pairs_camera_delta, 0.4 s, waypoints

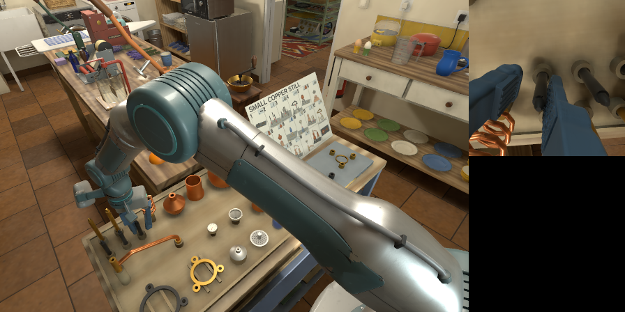R -297 216 793, 3 76 65, -95 22 -21, 26. Base. Camera 738, -3 -75 -66

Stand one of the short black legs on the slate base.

position x=+0 y=+0 z=+0 grip=-23 | base forward=+0 left=+0 turn_left=+0.0
